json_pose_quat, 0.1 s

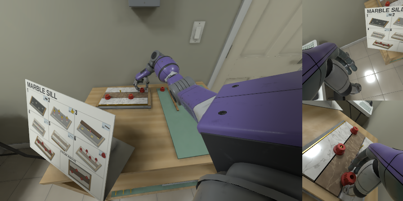R 588 -460 55, 0 0 -100, 70 71 0, 35, tips 15 22 125, 24 72 126, 6 72 125, -10 40 66. L 558 292 435, -37 20 -91, -79 44 42, 30, tips 15 -24 125, 23 -69 125, 6 -69 125, -10 -40 66. Base. Head -49 41. Camera 155 -63 458, 50 -56 -66, -75 -66 0
{"right": {"position": [0.588, -0.460, 0.055], "rotation": [0.001, -0.379, -0.925, 0.001], "gripper": 0.035, "thumb": [0.015, 0.022, 0.125], "index": [0.024, 0.072, 0.126], "middle": [0.006, 0.072, 0.125], "ring": [-0.010, 0.040, 0.066]}, "left": {"position": [0.558, 0.292, 0.435], "rotation": [0.109, 0.495, -0.842, -0.186], "gripper": 0.030, "thumb": [0.015, -0.024, 0.125], "index": [0.023, -0.069, 0.125], "middle": [0.006, -0.069, 0.125], "ring": [-0.010, -0.040, 0.066]}, "base": [0.000, 0.000, 0.000], "head": [-0.847, 0.721]}

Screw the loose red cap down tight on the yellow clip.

{"right": {"rotation": [0.001, -0.320, -0.947, 0.002], "thumb": [0.014, 0.021, 0.125], "ring": [-0.010, 0.041, 0.065]}, "left": {"middle": [0.006, -0.069, 0.126]}, "head": [-0.845, 0.721]}
